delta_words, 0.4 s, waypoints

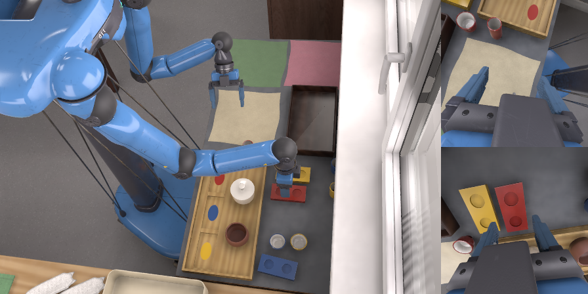R 17 1402 707, 0 100 0, -17 0 -99, 65. L -170 1355 1027, -2 82 -58, -100 0 4, 94. Base. Camera 1479, -12 84 52, 99 14 0

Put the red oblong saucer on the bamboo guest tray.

R right 6 down 58 away 1 tipaway 0 L right 0 B500500500
